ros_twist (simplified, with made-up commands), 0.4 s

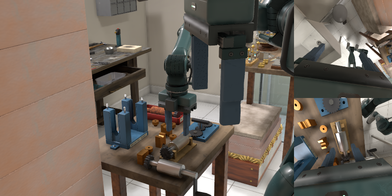R 382 -205 86, 0 0 -100, -74 67 -1, 50. L 455 382 414, 0 0 -100, 0 -100 0, 110. Base. Camera 577 769 561, -10 -93 -35, -99 12 -4

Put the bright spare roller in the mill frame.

right_twist: {linear: {x: -0.001, y: -0.004, z: -0.018}, angular: {x: 0.00, y: 0.00, z: 0.00}}
right_gripper: {position: 0.050}
left_twist: {linear: {x: 0.000, y: 0.000, z: 0.000}, angular: {x: 0.00, y: 0.00, z: 0.00}}
left_gripper: {position: 0.110}
cmd_vel: {linear: {x: 0.000, y: 0.000}, angular: {z: 0.000}}
